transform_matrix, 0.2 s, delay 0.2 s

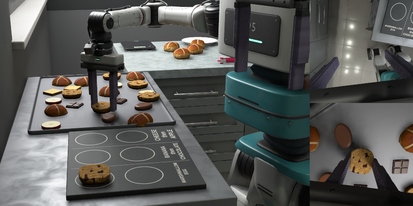R 375 -398 25, 0 0 -100, 56 -83 0, 59. L 345 283 272, 0 0 -100, 0 -100 0, 128. Base. Camera 891 872 465, -46 -84 -30, -88 48 0
right matrix: 0.826 0.563 0.002 0.375 0.563 -0.826 -0.001 -0.398 0.001 0.002 -1.000 0.025; gripper: 0.059
left matrix: 1.000 0.000 0.000 0.345 0.000 -1.000 0.000 0.283 0.000 0.000 -1.000 0.272; gripper: 0.128
base: 0.000 0.000 0.000

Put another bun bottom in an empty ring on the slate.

right matrix: 0.780 0.626 0.004 0.395 0.626 -0.780 0.001 -0.359 0.003 0.002 -1.000 0.062; gripper: 0.058
